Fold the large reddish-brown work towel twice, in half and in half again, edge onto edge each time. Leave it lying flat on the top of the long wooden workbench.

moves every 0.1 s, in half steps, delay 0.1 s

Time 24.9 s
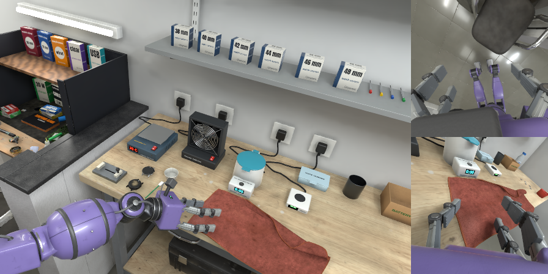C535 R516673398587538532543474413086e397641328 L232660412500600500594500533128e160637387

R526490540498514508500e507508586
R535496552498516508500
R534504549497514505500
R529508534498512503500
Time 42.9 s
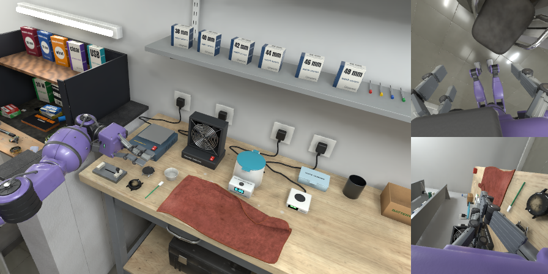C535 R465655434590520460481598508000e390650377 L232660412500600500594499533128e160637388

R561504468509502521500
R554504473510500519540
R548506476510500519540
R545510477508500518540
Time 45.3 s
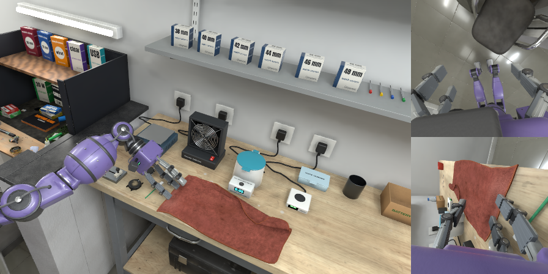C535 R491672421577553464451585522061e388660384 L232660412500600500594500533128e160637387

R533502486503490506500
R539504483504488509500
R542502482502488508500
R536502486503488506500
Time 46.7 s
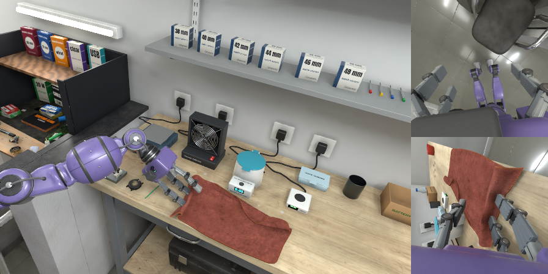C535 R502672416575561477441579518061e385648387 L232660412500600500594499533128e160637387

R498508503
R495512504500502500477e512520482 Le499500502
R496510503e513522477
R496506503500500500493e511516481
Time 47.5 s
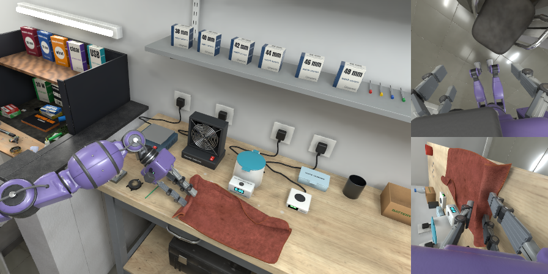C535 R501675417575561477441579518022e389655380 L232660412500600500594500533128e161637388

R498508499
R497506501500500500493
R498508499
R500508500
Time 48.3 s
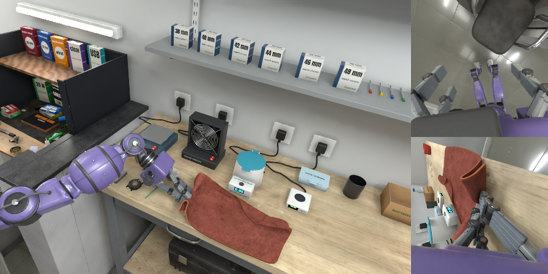C535 R500679417575561476442579518000e391659378 L232660412500600500594500533128e161637388

hold
R500498500498500499500
R499486502496500491500
R495470502495500481500
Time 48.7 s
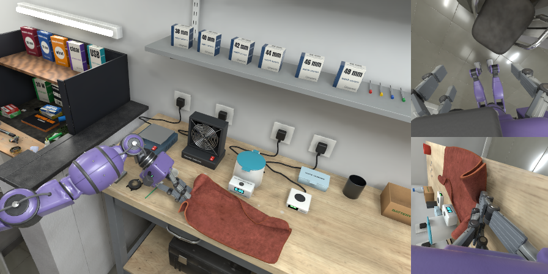C535 R500678417576561476442579518000e391659378 L232660412500600500594500533128e161637388

R493464501495500476500
R495466502494500478500
R496480503495500488500
R499494502497500496500
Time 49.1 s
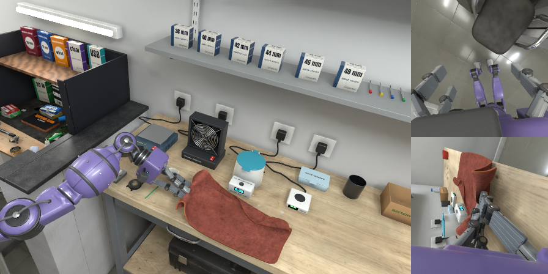C535 R499671417584547474455588514000e394663371 L232660412500600500594500533128e161637388

hold
hold
hold
hold
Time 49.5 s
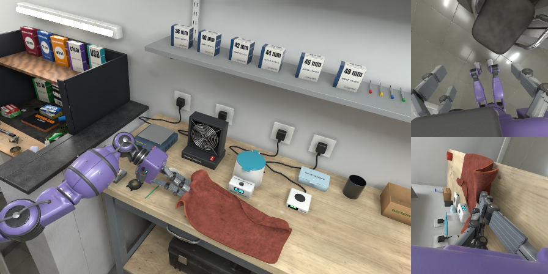C535 R499670417585545473457589513000e394663371 L232660412500600500594500533128e161637388

hold
hold
R488484505496500486500
R475470511491500475500
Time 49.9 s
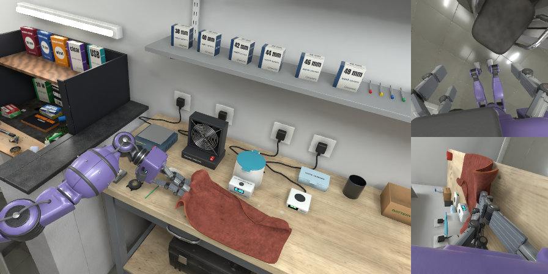C535 R498669418587542473460591512000e394664370 L232660412500600500594500533128e161637388

R466470515491502472500
R460470521493502475500
R449472526494504483500
R440472529497506489500
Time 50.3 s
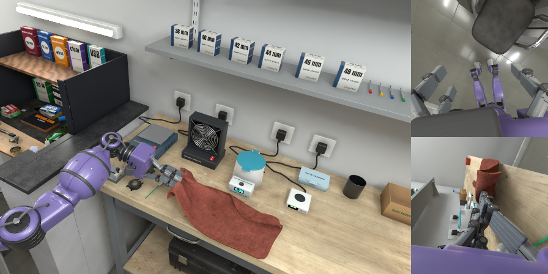C535 R488662422592524469478597507000e395665367 L232660412500600500594500533128e161637388

R438476534498506492500
R437480536497508494500
R438482534497508496500
R439484530498508499500
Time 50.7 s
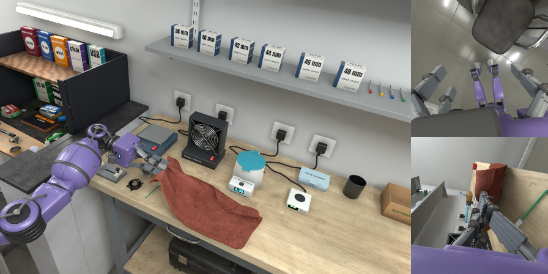C535 R474658430592518465483598506000e393663373 L232660412500600500594500533128e161637388

R442488530500506500500
R447490530500506500500
R468494516
R491498504500502500500
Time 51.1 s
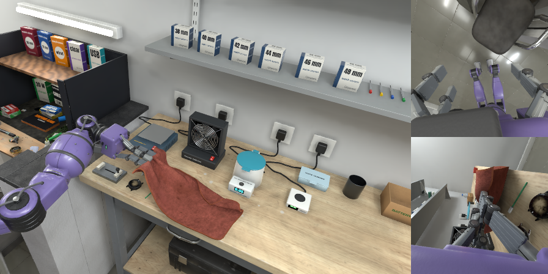C535 R464655435591517461484599507000e391660378 L232660412500600500594500533128e161637388

hold
hold
hold
hold
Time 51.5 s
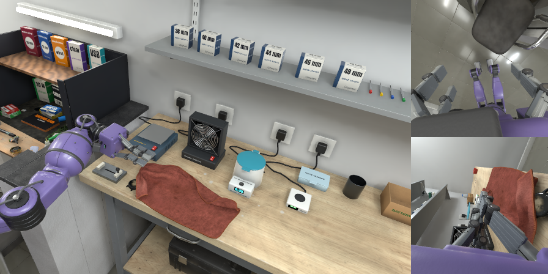C535 R464656435590517461484599507000e391660378 L232660412500600500594500533128e161637388

R500500500
hold
hold
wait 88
R491498500504492514510
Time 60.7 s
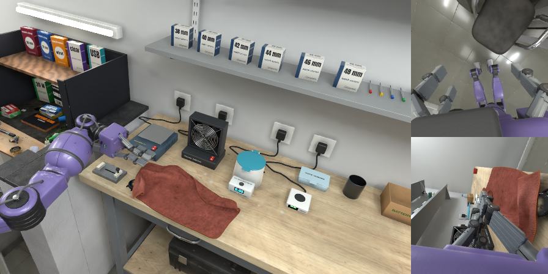C535 R464656435590517461484599507000e391660378 L232660412500600500594500533128e161637388

R482498499506486526520
R479496497506484531500
R479498500506484531530
R480498498506484531500
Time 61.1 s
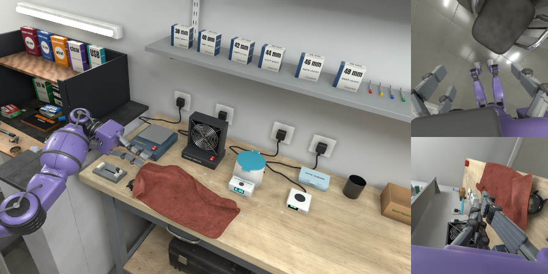C535 R460655435589536471465593508012e392662375 L232660412500600500594500533128e161637388

R480496498506484531518
R478498499507484532500
R479498500507484532513
R479498500506484531500e502490501
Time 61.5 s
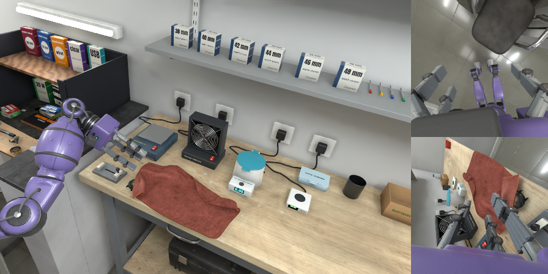C535 R456654435582555483445583507040e393664374 L232660412500600500594500533128e161637388

R480498498506486531512e504474489 Le500498500
R479498497506486531500e506460476
R479496497505486528500e506460476
R486496501505490516500e504476489
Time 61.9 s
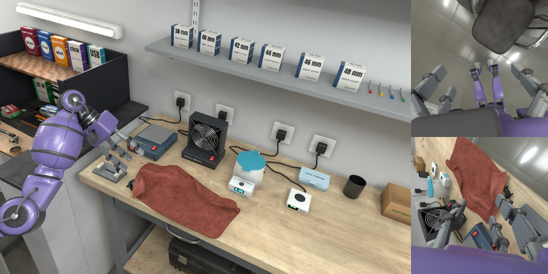C535 R451654434567574495426567503060e393659371 L232660412500600500594500533128e161637388

hold
hold
hold
R523514497500496512500
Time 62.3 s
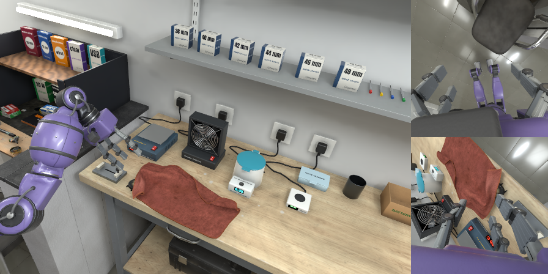C535 R449654435562579500421562501060e394656370 L232660412500600500594500533128e160637388

R544528495502490524500
R550532496502488529500
R543530497502486529503
R533528498503486527500
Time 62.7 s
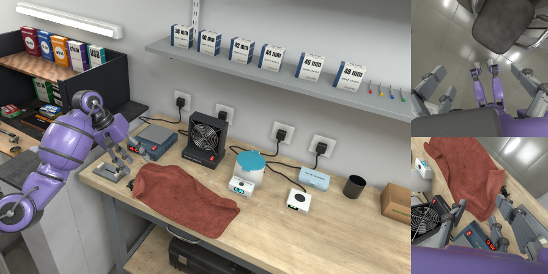C535 R458659434546589504412546495060e392652373 L232660412500600500594500533128e160637388

R526528499504488525500
R516528500503490520500
R507528499500494516500
R504526500499498511500
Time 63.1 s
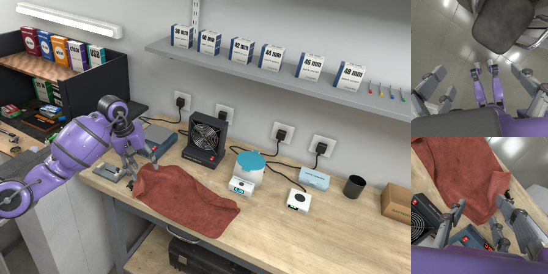C535 R463666433528595510405529488063e389645379 L232660412500600500594499533128e160637388

R502524501499498506500
R502522501499498506500
R502522501499500506489
R499514502500500504500
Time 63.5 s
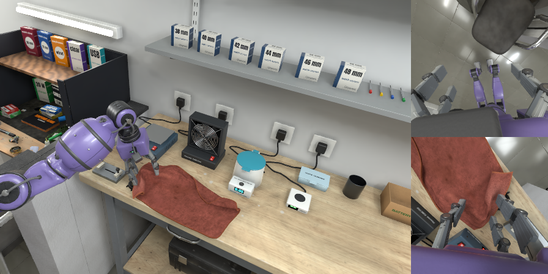C535 R463671434521597509403523487063e386643382 L232660412500600500594500533128e161637388

R498506499501500503479
R497504498500500504500
R496504500499500506469
R494502499500500504500e489472512
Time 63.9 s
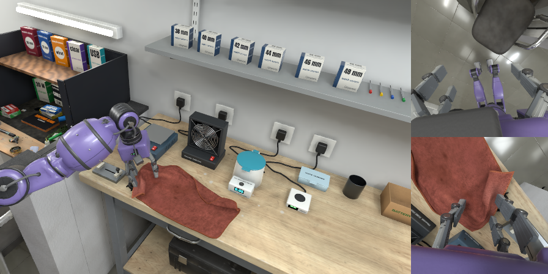C535 R462673433518598509403520487059e385641383 L232660412500600500594500533128e160637388

R495502497500500504500e490474506
R496504500498500503491e487478507
R494504503500500504500e490486506
R493504501500500504488e496494500
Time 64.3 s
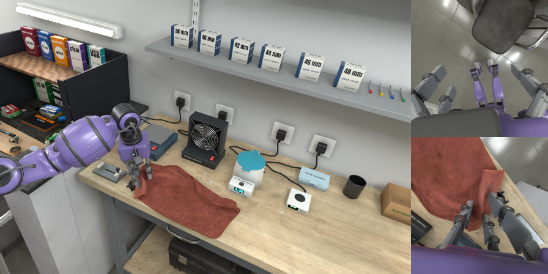C535 R461673433515599508402516486022e382635386 L232660412500600500594499533128e160637387

R493504501e501500498
R494500499499500502493e505504491
R494494499502500501494e526514466
R494502499502500501500e535528451
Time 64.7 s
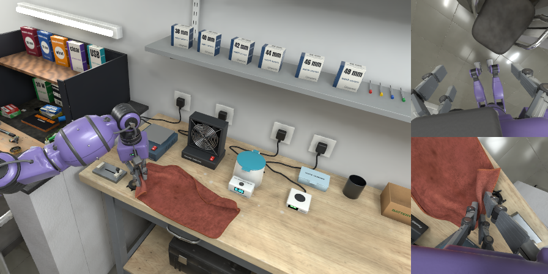C535 R459674433513599507402514486004e383635385 L232660412500600500594500533128e160637388

R489510499
R488510500
hold
R496500500500498500500
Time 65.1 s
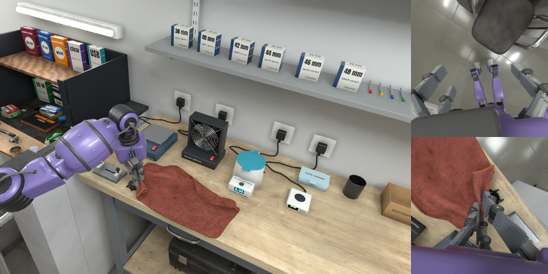C535 R457675433513599507402514486001e389641375 L232660412500600500594499533128e160637388

R501488503499494490500
R503472504497492477500
R501466503497496473500
R502468501498500471500
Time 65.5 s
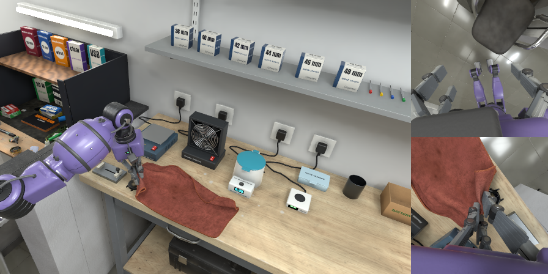C535 R457671433524597506405525482002e392642368 L232660412500600500594500533128e161637388

R503472502500508470500
R503474502503514470500
R503476502503516470500
R503478502502516471500
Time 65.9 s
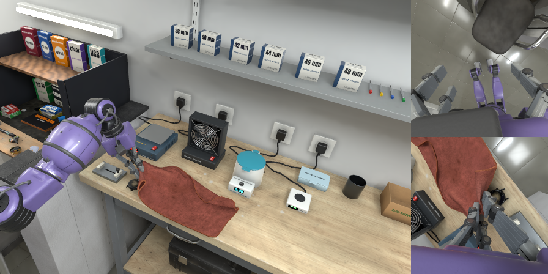C535 R458665434543590505411544488002e394643363 L232660412500600500594500533128e161637388

R503480502502516471500
R504482500503516470500
R504484500500516470500
R503488502498516471500
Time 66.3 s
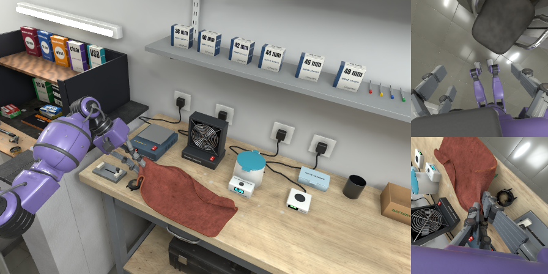C535 R459660434565576499424565501002e395643359 L232660412500600500594500533128e161637388

R504490505496516470500
R505490503494516469500
R503488502494518469500
R503488502494518469500
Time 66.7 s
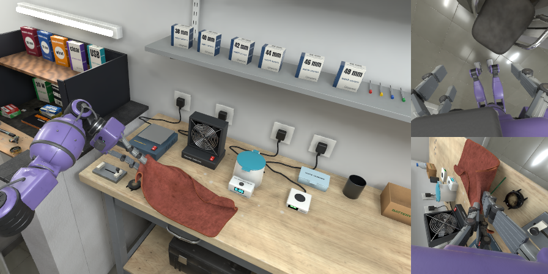C535 R460657434580558487442581507002e394641363 L232660412500600500594500533128e161637388

R505490503493516471500
R505494503493516471500
R503496504494516469500
R503496502495516472500
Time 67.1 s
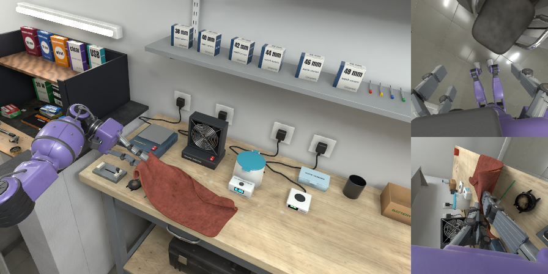C535 R461656435589537474464593509002e392640369 L232660412500600500594500533128e161637388

R503496502497510485500
hold
R500500500500500500500
hold
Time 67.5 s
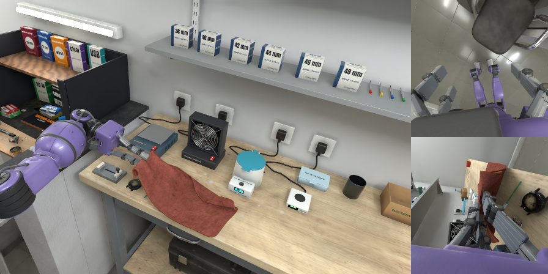C535 R461655435590528468474596509002e390639373 L232660412500600500594500533128e160637388

hold
hold
hold
hold
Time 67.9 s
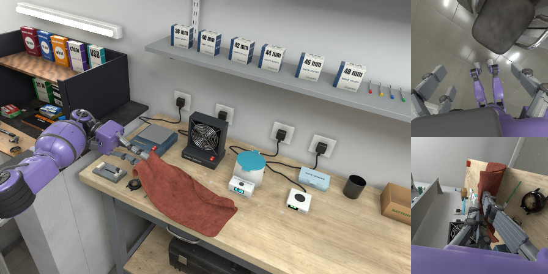C535 R461655436591528468474596509002e390639373 L232660412500600500594500533128e160637388

hold
hold
hold
hold
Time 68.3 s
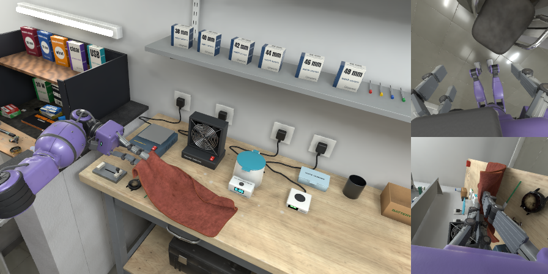C535 R461655436591528468474596509002e390639373 L232660412500600500594500533128e160637388

R498500499
R490500501
R481500505
R478500511
R484500507
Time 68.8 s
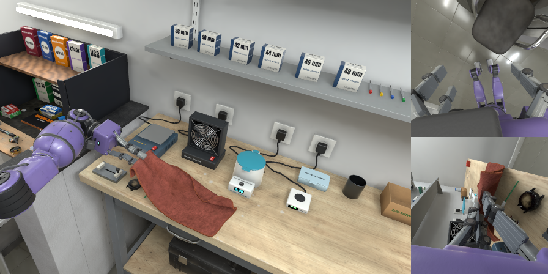C535 R458655437591528468474596509002e390640373 L232660412500600500594500533128e161637388

R518498489500498500500
R554494469501496503500
R574494459503496504500
R572498462503494504500
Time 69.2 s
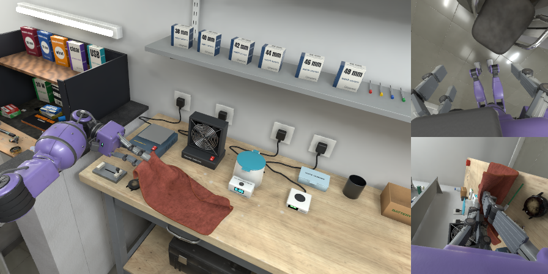C535 R465654433591529469472596509002e391640370 L232660412500600500594500533128e161637388

R568500465501494503500
R566500464502494505500
R566504464502494508500e508500477
R566508464503496511500e504498481
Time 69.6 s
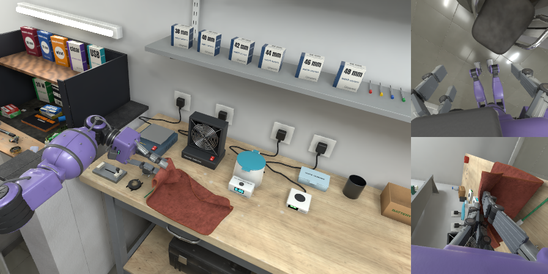C535 R482655423590534474467594509002e394641362 L232660412500600500594499533128e160637388

R562514466504496514500
R562518468504494514500
R556520470504494514500
R550520473504496514500
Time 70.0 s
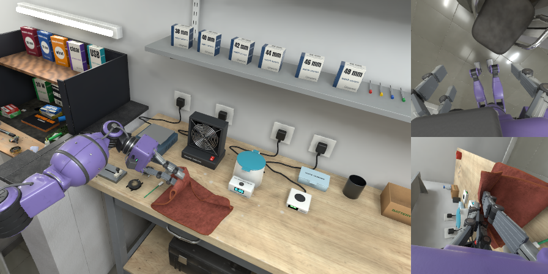C535 R496658416587544478457590511002e395642361 L232660412500600500594499533128e160637388

R544524479504498509500
R538530482502498505500
R534536485502498505500
R531540485502500505500
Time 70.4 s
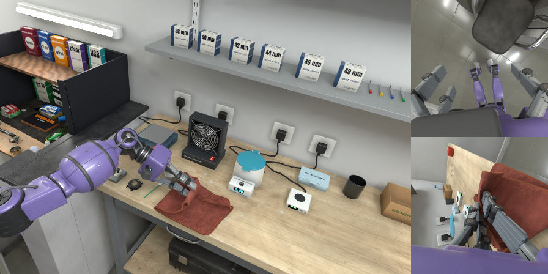C535 R504665412584550480452587512002e394645364 L232660412500600500594499533128e160637388

R527544488502500505500
R521544491502500505528
R514526496
R509506500499500502540
